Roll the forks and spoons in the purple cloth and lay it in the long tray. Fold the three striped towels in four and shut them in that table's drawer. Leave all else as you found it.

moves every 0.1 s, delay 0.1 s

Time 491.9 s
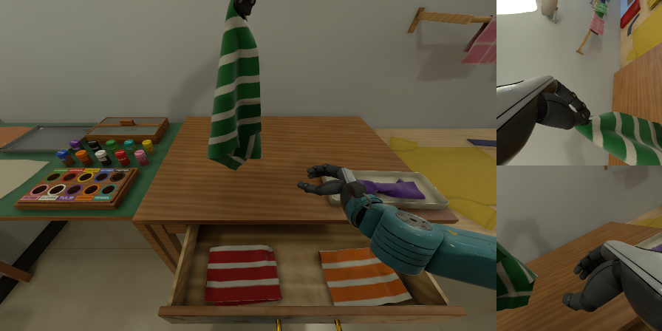C542 R539582325431545556563500578039t515520624i521573625m504573625e624567255 L498500352501588547424531443000t515454624i523448626m503456624e425487274 E500542

hold
hold
hold
hold
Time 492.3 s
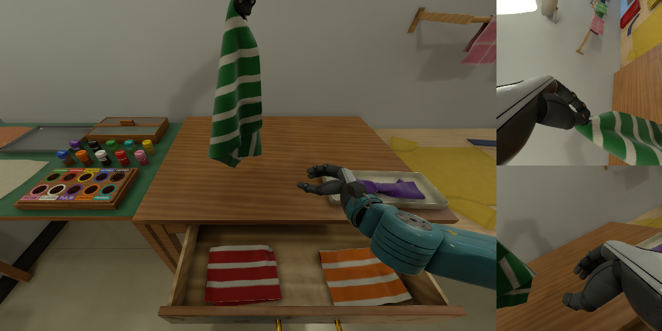C542 R539582325431545556563500578039t515520624i521573625m504573625e624567255 L498500352501588547424531443000t515454624i523448626m503456624e425487274 E500542

hold
hold
hold
hold
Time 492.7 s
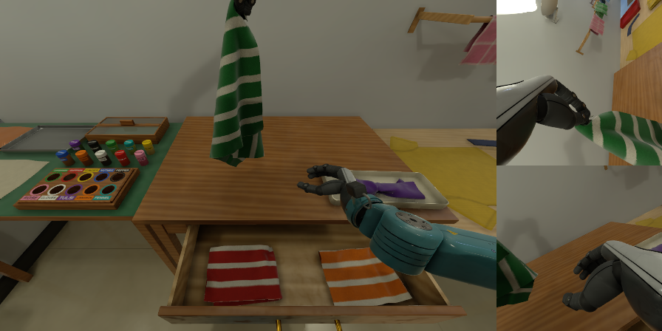C542 R539582325431545556563500578039t515520624i521573625m504573625e624567255 L498500352501588547424531443000t515454624i523448626m503456624e425487274 E500542

hold
hold
hold
hold
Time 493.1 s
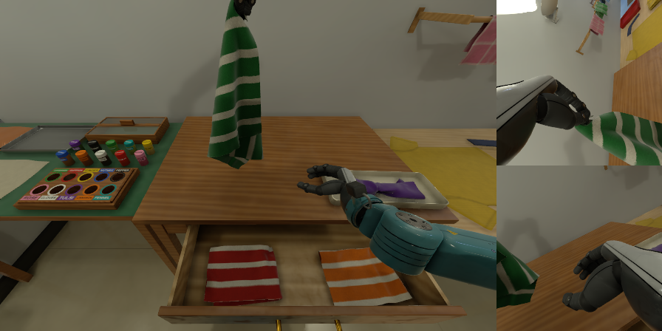C542 R539582325431545556563500578039t515520624i521573625m504573625e624567255 L498500352501588547424531443000t515454624i523448626m503456624e425487274 E500542

hold
hold
hold
hold
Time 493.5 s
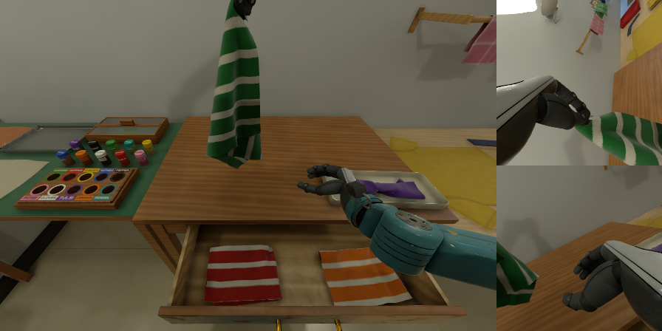C542 R539582325431545556563500578039t515520624i521573625m504573625e624567255 L498500352501588547424531443000t515454624i523448626m503456624e425487274 E500542

hold
hold
hold
hold
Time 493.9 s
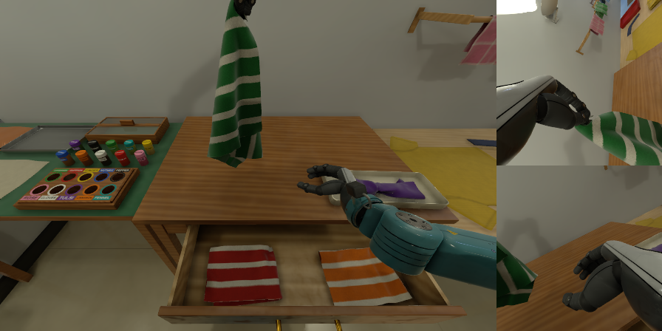C542 R539582325431545556563500578039t515520624i521573625m504573625e624567255 L498500352501588547424531443000t515454624i523448626m503456624e425487274 E500542

hold
hold
hold
hold
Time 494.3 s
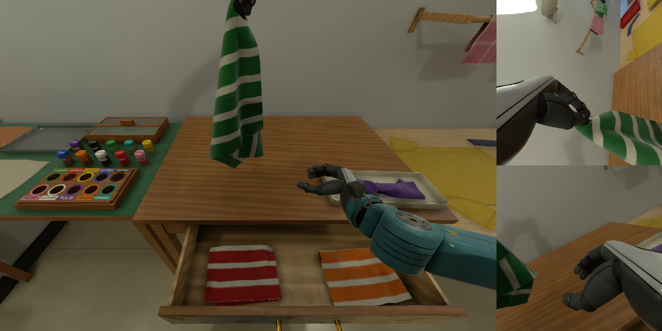C542 R539582325431545556563500578039t515520624i521573625m504573625e624567255 L498500352501588547424531443000t515454624i523448626m503456624e425487274 E500542

hold
hold
hold
hold
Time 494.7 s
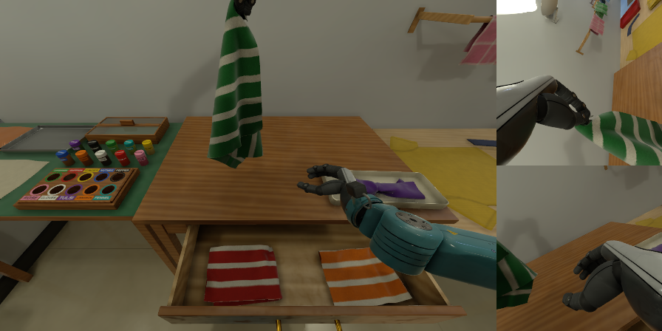C542 R539582325431545556563500578039t515520624i521573625m504573625e624567255 L498500352501588547424531443000t515454624i523448626m503456624e425487274 E500542

hold
hold
hold
hold
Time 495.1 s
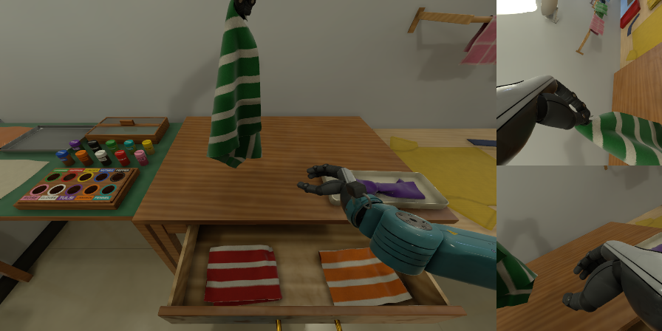C542 R539582325431545556563500578039t515520624i521573625m504573625e624567255 L498500352501588547424531443000t515454624i523448626m503456624e425487274 E500542

hold
hold
hold
hold
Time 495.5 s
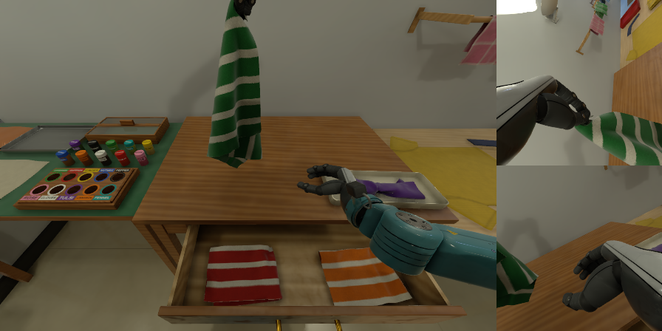C542 R539582325431545556563500578039t515520624i521573625m504573625e624567255 L498500352501588547424531443000t515454624i523448626m503456624e425487274 E500542

hold
hold
hold
hold
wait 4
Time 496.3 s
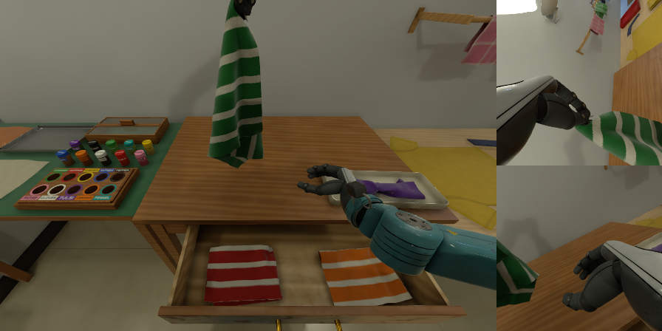C542 R539582325431545556563500578039t515520624i521573625m504573625e624567255 L498500352501588547424531443000t515454624i523448626m503456624e425487274 E500542

hold
hold
hold
hold
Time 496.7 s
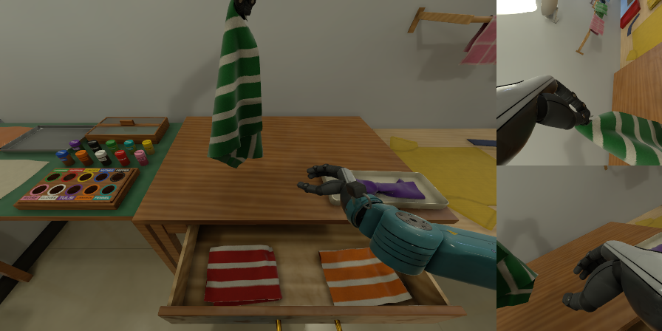C542 R539582325431545556563500578039t515520624i521573625m504573625e624567255 L498500352501588547424531443000t515454624i523448626m503456624e425487274 E500542

hold
hold
hold
hold
R500499500501500501500 L500498501501499499500
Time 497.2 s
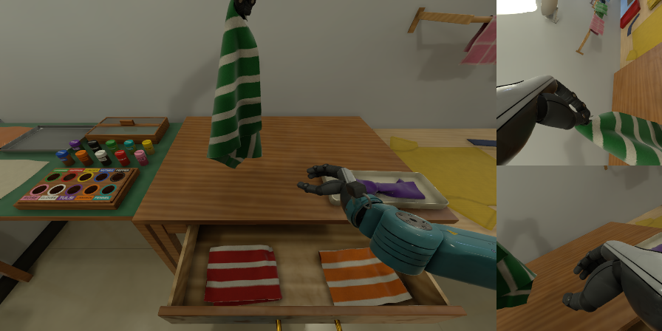C542 R539582325431545556563500578039t515520624i521573625m504573625e624567255 L498500352501588547424531443000t515454624i523448626m503456624e425487274 E500542

R500499499502500502500 L501494501501498497500
R500498499502500503500 L501491501502497494500
R500497499503501503500 L502488500503496492500
R500497499503501504500 L502487501503495491500
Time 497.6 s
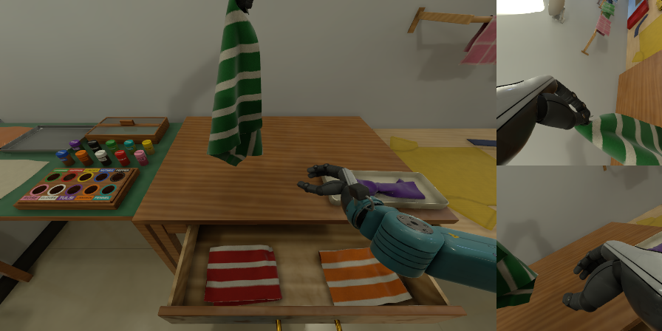C542 R539581325430542558563500577039t515520624i521573625m504573625e624567254 L499498352504587549428537441000t515454624i523448626m503456624e424486274 E500542

R499497499503501504500 L502487501503495491500
R499496499503501504500 L502487501502496491500
R499496499503501504500 L502486501502496492500
R499496499504501504500 L502485501503495492500e501492492
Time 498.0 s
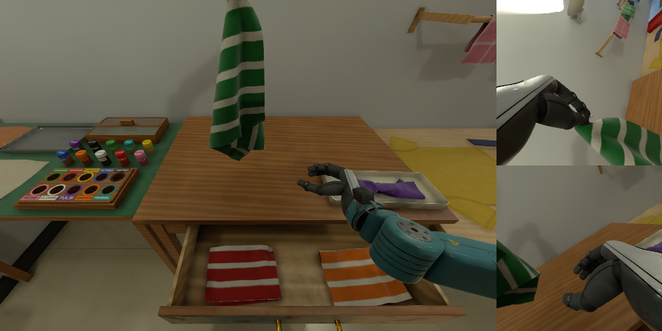C542 R539579325428535560565500576039t515520624i521573625m504573625e624569253 L500492353512584553437548438000t516454624i523448626m503456624e423485272 E500542

R499496499504500504500 L503486500503495491500
R499496499503500504500 L503485500503496491500
R500496500503501504500 L502486501503496492500
R499496500504501504500e496509497 L502486502503495492500
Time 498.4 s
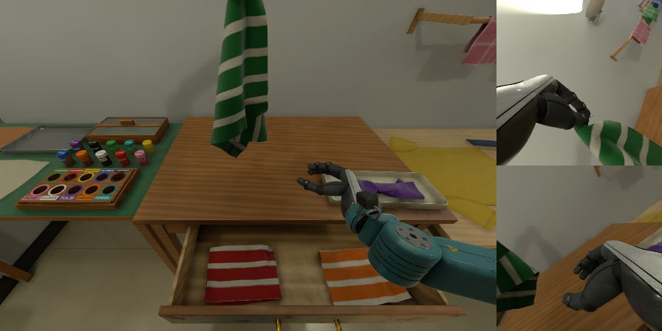C542 R538578325427528562565500576039t515520624i521573625m504573625e624570252 L501486353519580557448557437000t516454624i523448626m503456624e424482269 E500542

R499495499504502505500e496513495 L503485501503495492500
R498495498505502505500e495514495 L503484501503495492500e503499500
R498495498505502505500e494514495 L503483501503495491500e503500501
R498496499505502506500e493515495 L503484502502495491500e504501502
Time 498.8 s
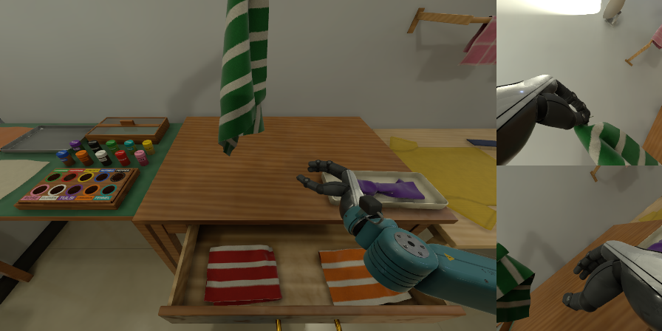C542 R537575324427518566567500574039t515520624i521573625m504573625e622575250 L503479354524575562460565436000t516454624i523448626m503456624e425481268 E500542

R498495499506503506500e492516495 L503482501503495492500e505501502
R497495499506503506500e491516496 L503482501503495492500
R497494499505503506500e490516495 L503483501503495492500
R497494499505502506500e490516495 L504484500503495492500
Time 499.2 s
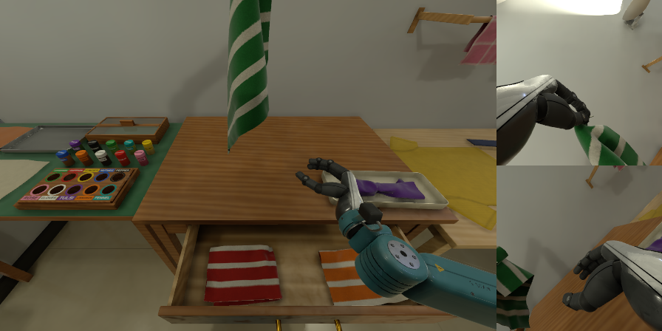C542 R537573324428507570570500572039t515520624i521573625m504573625e619581248 L504471354528569566473572436000t516454624i523448626m503456624e427481268 E500542

R497494499506502506500e489517495 L504484500503495492500e507499501
R496495500506503506500e487518494 L503485501503495492500e507502504
R496495500506503506500e486518493 L503486501503495492500e507501503
R496495499507503506500e484520491 L503487500502495493500e508500502
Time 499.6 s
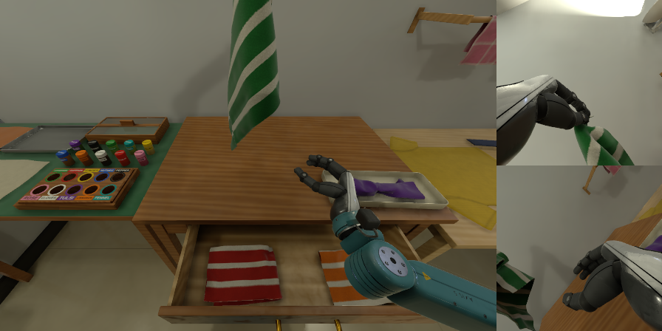C542 R535570324431495572572500569039t515520624i521573625m504573625e615588246 L506465355531563571486577438000t516454624i523448626m503456624e430480268 E500542

R496494499507503506500e482522489 L503488500502495494500e509500502
R496494499507503506500e479523488 L503488501502495494500e509501502
R496494499507503506500e477522487 L503488501503494494500e510501502
R495494499507503506500e475522486 L503489500502494494500
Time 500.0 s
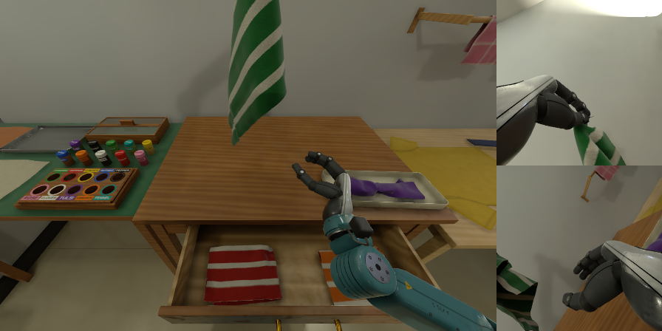C542 R534567324435482574575500566039t515520624i521573625m504573625e607597242 L507459355531558575498579439000t516454624i523448626m503456624e434480269 E500542

R495494499507503506500e474520487 L503490499502495494500
R496495500506502505500e479515489 L502492499502496495500
R498497500504501504500e485510492 L501495501501497497500e505502503
R499498500502501502500 L501497501501499498500
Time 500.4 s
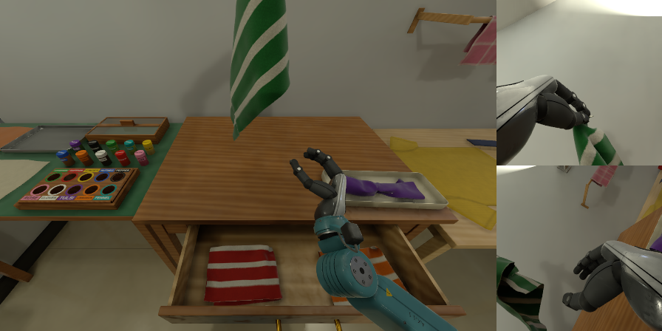C542 R532564324439470574577500563039t515520624i521573625m504573625e597605237 L508455355530554579508581442000t516454624i523448626m503456624e438480269 E500542

hold
hold
hold
hold
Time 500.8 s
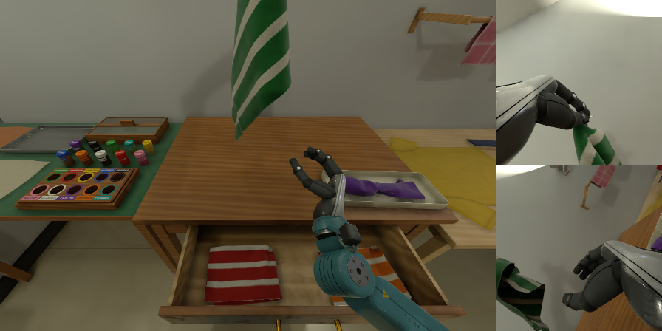C542 R532564323440469574578500563039t515520624i521573625m504573625e595606236 L508455355530553579509581442000t516454624i523448626m503456624e438481270 E500542

hold
hold
hold
hold
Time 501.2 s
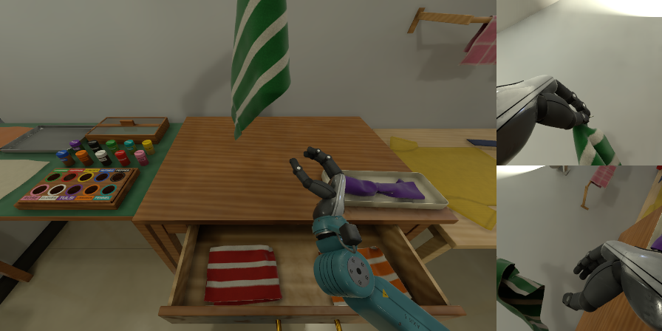C542 R532564323440469574578500563039t515520624i521573625m504573625e595606236 L508455355530553579509581442000t516454624i523448626m503456624e438481270 E500542

hold
hold
R497499503t500502500
R494498507501501501500t500509499i500495500m500497500e485507502
R490496511501502501500t500502500i500499500m500499500e474511501
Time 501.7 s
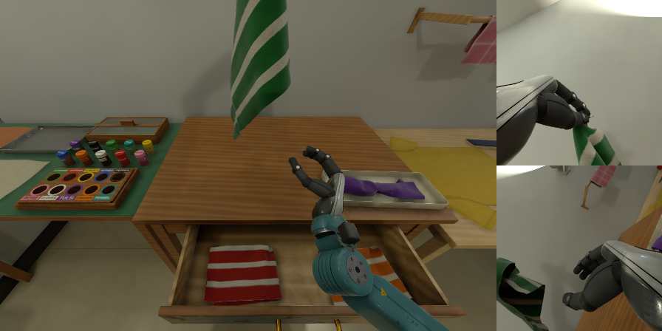C542 R531563324440469574578500563037t515521624i521573625m504573625e594606236 L508455355530553579509581442000t516454624i523448626m503456624e438480270 E500542

R488496513501502501500t500509498i500495499m500496499e469511503
R486495514501502501500t500497500i500501500m500499500e472508509
R486495515501503501500t500497501m500500501
R486495515m500501501 L500500500
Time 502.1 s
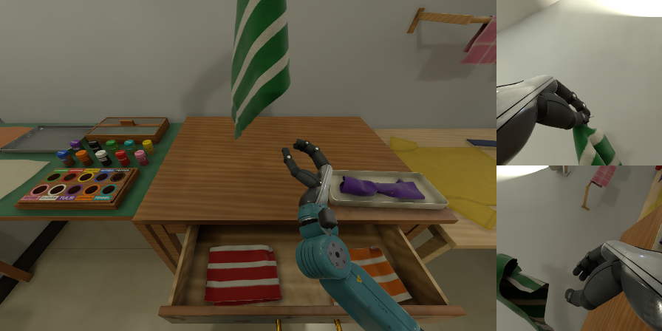C542 R526561330443466575580500560029t515526623i521570625m504570625e583610238 L508455355530553579509581442000t516454624i523448626m503456624e438480270 E500542

R487495515501502501500m500501500
R487494514502503501500
R486494514
R486495515501502501500
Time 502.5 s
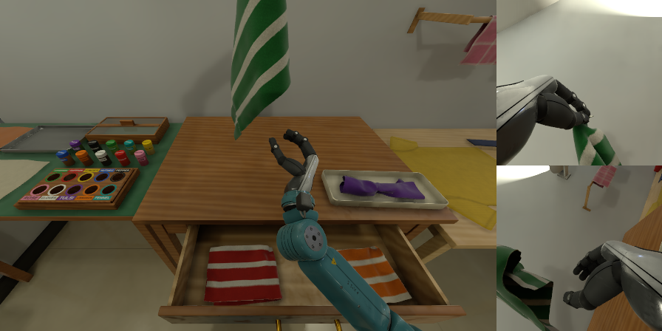C542 R521559336447464577582500557034t515522625i521571625m504571625e574611244 L508455355530553579509581442000t516454624i523448626m503456624e438480270 E500542

R487495515501502501500
R490496511501502501500
R493497507
hold
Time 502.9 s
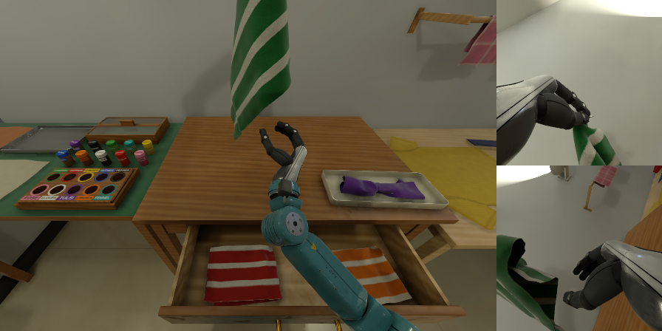C542 R516557342449462578584500555034t515522625i521571625m504572625e566610250 L508455355530553579509581442000t516454624i523448626m503456624e438480270 E500542

R499500501
hold
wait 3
R499498501500501500500t500498500i500503500m500502500
R497496502e497498506
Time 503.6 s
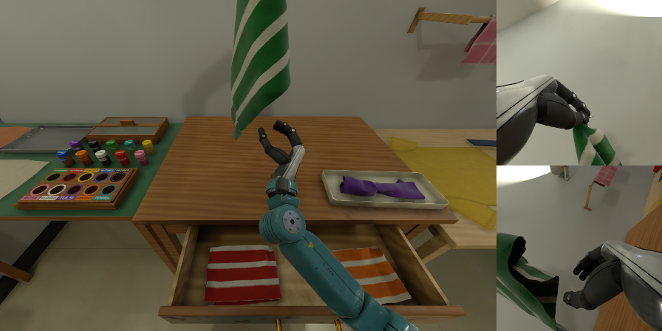C542 R515557342449462578584500555034t515522625i521571625m504572625e565610251 L508455355530553579509581442000t516454624i523448626m503456624e438480270 E500542

R495493503500501500500t500498500i500502500m500502500e495497508
R494491504501502500500
R494490505
R494490505500502500500
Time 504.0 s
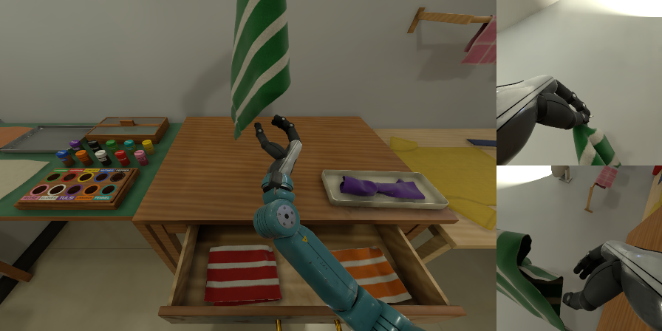C542 R513553344451461578585500553038t515520625i521574625m504574625e562609253 L508455355530553579509581442000t516454624i523448626m503456624e438480270 E500542

R495490504
R495490504501502500500
R496490504
R497489504500501501500
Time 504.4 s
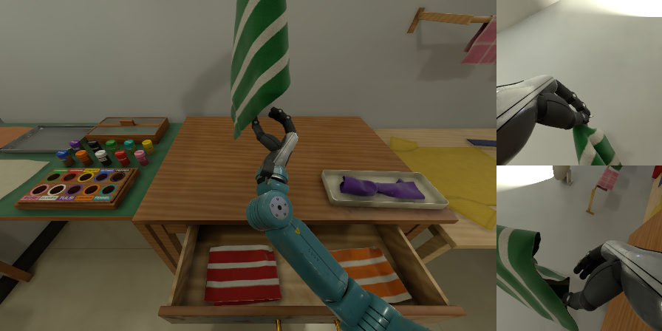C542 R511549346453461579586500550039t515520625i521574625m504574625e558607256 L508455355530553579509581442000t516454624i523448626m503456624e438480270 E500542

R498489504500501501500
R498489504
R498489504501501500500e499493511
R498488504e502492514
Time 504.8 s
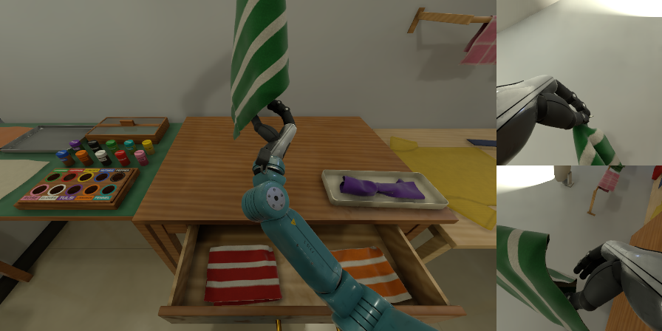C542 R510545348455460580587500549039t515520625i521574625m504574625e554605259 L508455355530553579509581442000t516454624i523448626m503456624e438480270 E500542

R498488503e502492513
R498489503e502492512
R499491502501501500500e501494509
R500494502
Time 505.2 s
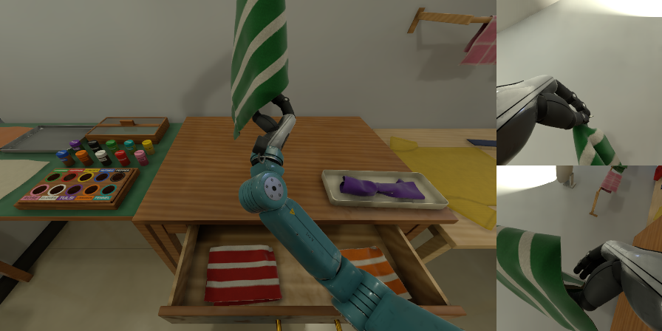C542 R509540349455460580587500549039t515520625i521574625m504574625e555602265 L508455355530553579509581442000t516454624i523448626m503456624e438480270 E500542

hold
hold
hold
hold
hold
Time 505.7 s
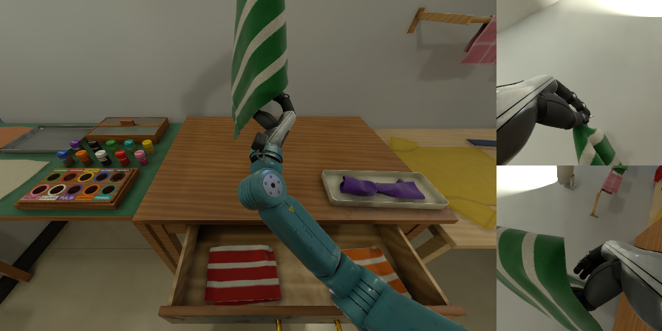C542 R509539349456459580588500548039t515520625i521574625m504574625e555601266 L508455355530553579509581442000t516454624i523448626m503456624e438480270 E500542

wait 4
Rt500506500i500496500m500495500
hold
Rt500506500i500496500m500495500
Rt500505500i500496500m500495500
Rt500505500i500496500m500495500
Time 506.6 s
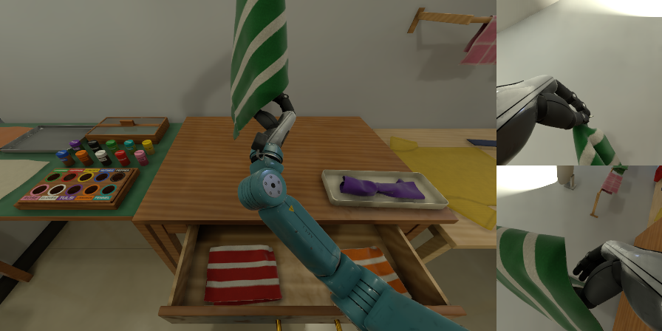C542 R509539349456459580588500548029t515526625i521570625m504569625e555601266 L508455355530553579509581442000t516454624i523448626m503456624e438480270 E500542

Rt500505500i500496500m500495500
Rt500505500i500496500m500495500
Rt500505500i500496500m500495500
Rt500505500i500496500m500495500
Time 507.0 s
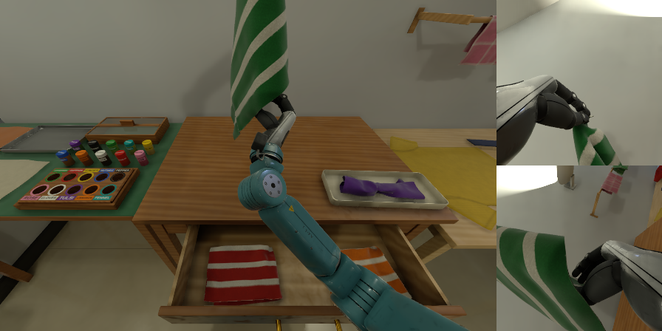C542 R509539349456459580588500548017t515532625i521565625m504563625e555601266 L508455355530553579509581442000t516454624i523448626m503456624e438480270 E500542

Rt500505500i500496500m500494500
Rt500505500i500496500m500494500
Rt500505500i500496501m500494500
Rt500505499i500496500m500494499
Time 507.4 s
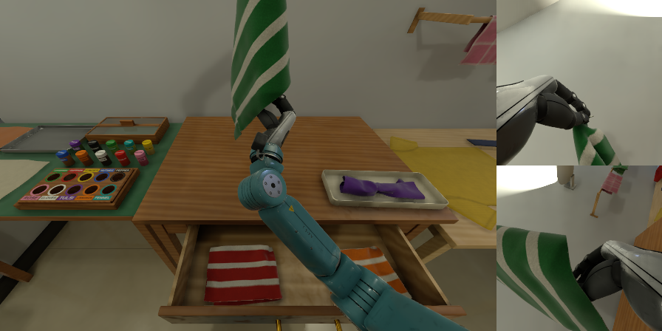C542 R509539349456459580588500548005t516538625i521560625m504556626e555601266 L508455355530553579509581442000t516454624i523448626m503456624e438480270 E500542

Rt500506500i500494500m500494500
Rt500505500i500493500m500495500
Rt499505500m500495500
Rt499504499i500491498
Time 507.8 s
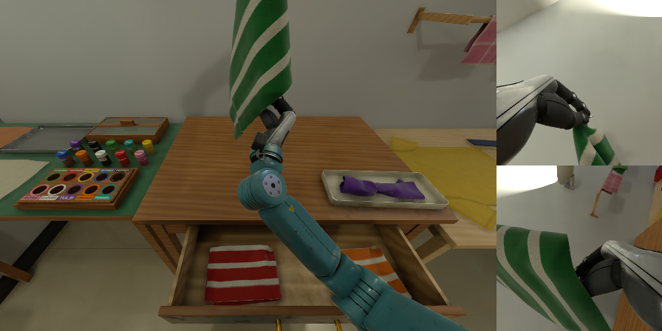C542 R509539349456459580588500548000t516541626i521556627m504551627e555601266 L508455355530553579509581442000t516454624i523448626m503456624e438480270 E500542

Rt500513496i499490497m501494497
Rt502526490i498482492m501490494
Rt503537484i497476489m501487493
Rt504537483
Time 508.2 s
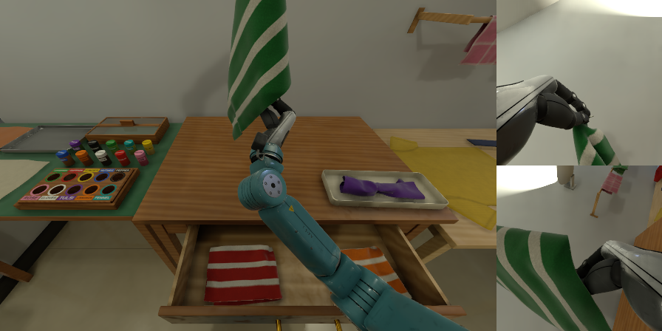C542 R509539349456459580588500548000t514540626i520553626m504549627e555601266 L508455355530553579509581442000t516454624i523448626m503456624e438480270 E500542

Rm501488493
hold
hold
hold
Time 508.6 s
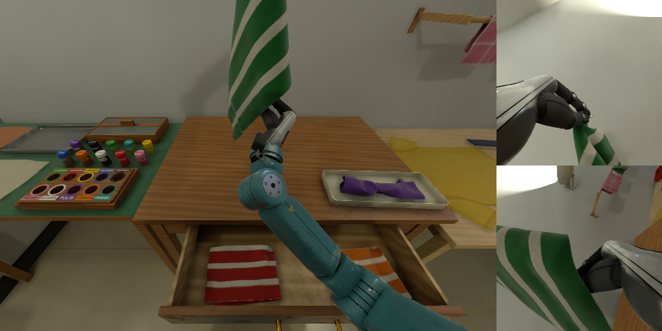C542 R509539349456459580588499548000t515542626i521552626m506549627e555601266 L508455355530553579509581442000t516454624i523448626m503456624e438480270 E500542

hold
hold
hold
hold
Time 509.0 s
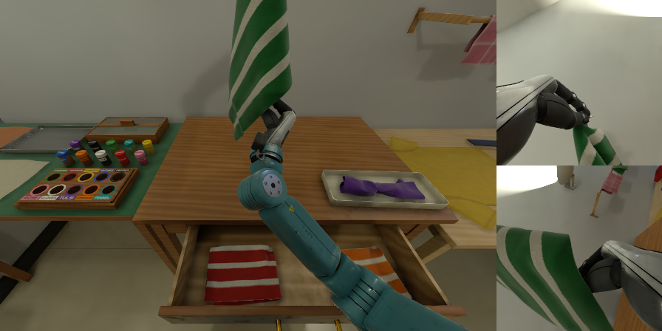C542 R509539349456459580588500548000t515542626i521552626m506549627e555601266 L508455355530553579509581442000t516454624i523448626m503456624e438480270 E500542

hold
R500500500500499500500 L499502500498501502500
L499503500496503505500
R500501500499498500500 L498505500495505508500
